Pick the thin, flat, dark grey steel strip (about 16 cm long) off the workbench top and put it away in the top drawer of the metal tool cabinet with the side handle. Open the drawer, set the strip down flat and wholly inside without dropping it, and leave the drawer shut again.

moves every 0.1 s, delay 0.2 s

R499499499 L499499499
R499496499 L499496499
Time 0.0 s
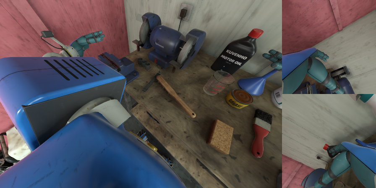C557 R616552320425483564562516577096t515488623i521606624m504606625e619584193 L455556366593485533529476407096t515512623i521394624m504394625e417613265 E546557

R500490499e500491500 L499490499e500491500
R500481499e500483500 L500482499e501483500
R499473499e500476500 L500474499e500476501
R499471499e501474500 L500471499e497475502
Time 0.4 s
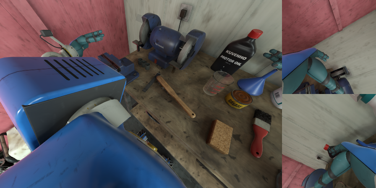C557 R616552320425483564562516577096t515488623i521606624m504606625e619584193 L455555366593485533529476407096t515512623i521394624m504394625e417614265 E546557

R499470499e501473500 L499470499e497474502
R499472499e501474500 L499472499e498474501
R499475499e500477500 L499475499e500476500
R500476499e500478500 L500476499e501477500
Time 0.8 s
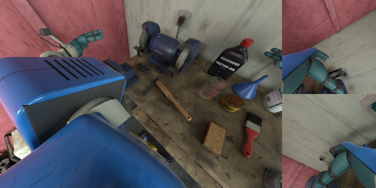C557 R616550320425483564562516577096t515488623i521606624m504606625e619584194 L455554367593485533529476407096t515512623i521394624m504394625e416614266 E546557

R500479499e499479500 L500478499e503478498
R500483499e498483500 L500483499e505481496
Re498491500
hold
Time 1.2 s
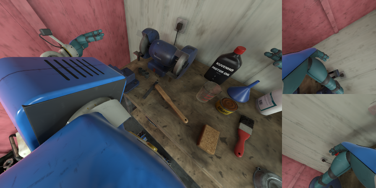C557 R616551320425483564562516577096t515488623i521606624m504606625e619584193 L455555367593485533529476407096t515512623i521394624m504394625e416614266 E546557

hold
hold
hold
hold
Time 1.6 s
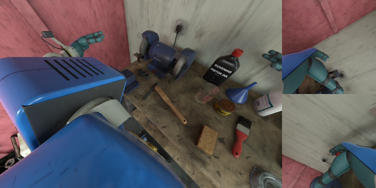C557 R616552320425483564562516577096t515488623i521606624m504606625e619584193 L455556367593485533529476407096t515512623i521394624m504394625e417613265 E546557

Rm500498500
Ri498500500m500481499
Ri496500500m500456485
Ri495500500m501444462
Ri496500500m502457456
Rm502480467
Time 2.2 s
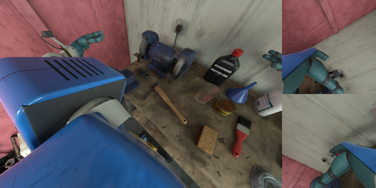C557 R616552320425483564562516577093t515488623i519606624m504586623e619584193 L455556367593485533529476407096t515512623i521394624m504394625e417613265 E546557

hold
Rm501498493
Rt500501501i500498501m500500495
R498496499501500501500t500511502i500484500
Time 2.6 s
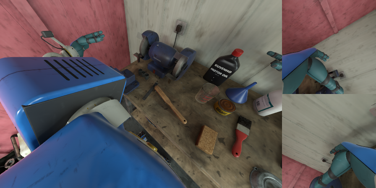C557 R616552320425483564562516577072t515488623i516605624m506544579e619584193 L455556367593485533529476407096t515512623i521394624m504394625e417613265 E546557

R497493500503501504500t500512502
R496487502507502508500t500514501
R495483505510503511500i500489486
R493480507511504514500i500488484
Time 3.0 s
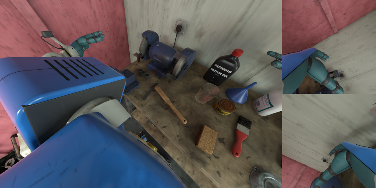C557 R616551320426481564562516577058t515495624i516592625m506544574e618584194 L455556367593485533529476407096t515512623i521394624m504394625e417613265 E546557

R493480508510505516500t500501497i501490485
R493481508508505519500t500505493i500498493
R493484508506505520500t500510485i500497498
R494487507503504520500t500511484
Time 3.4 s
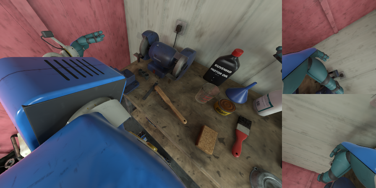C557 R614544323434460564563517576042t515504624i516577609m506544574e616588197 L455556367593485533529476407096t515512623i521394624m504394625e417613265 E546557

R496491506501504520500t500510487
R497494506499504521500t500500502i501496500
R497497506497504521500t500506502i501492498m500500497
R496499506495504521500t500502498i500499500m500499500
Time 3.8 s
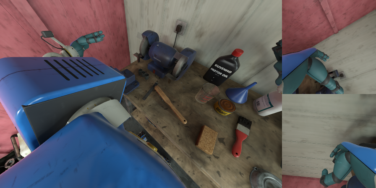C557 R613538326451441564561530574028t516516608i516575607m506544574e623575197 L455556367593485533529476407096t515512623i521394624m504394625e417613265 E546557

R496501505495503520500t501509493i501496498m500500498
R495503505494503520500t500498496i499505501m500500502
R495504505494502520500t500498499
R494504504494502520500
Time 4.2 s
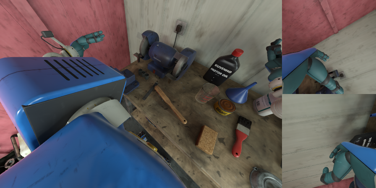C557 R612538329472434569553549569021t516521608i517571607m506543573e626562199 L455556367593485533529476407096t515512623i521394624m504394625e417613265 E546557

R494505504493502520500t500499500
R493505504493502520500
R493506503493502520500
R492507503493502520500
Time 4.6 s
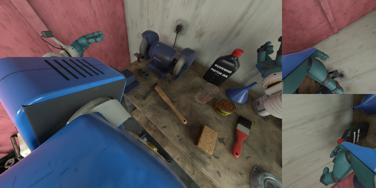C557 R611540331492435575539568562025t516519606i516574607m506544575e627556202 L455556367593485533529476407096t515512623i521394624m504394625e417613265 E546557

R492507502492502519500
R491507502492502519500
R490508501492502519500
R490509501492503520500
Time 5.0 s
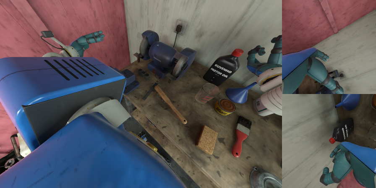C557 R609544333511443581521581554025t516519606i516574607m506544575e627552206 L455556367593485533529476407096t515512623i521394624m504394625e417613265 E546557

R490509501492503520500
R490510500491503519500
R489509500491503519500e498497512
R488510499491504519500e499497511
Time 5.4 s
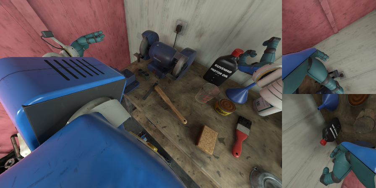C557 R607548334527457586500590544025t516519606i516574607m506544575e627548210 L455556367593485533529476407096t515512623i521394624m504394625e417613265 E546557

R488510499491504519500
R488511498491504519500
R487510499491504518500
R487511498491505518500
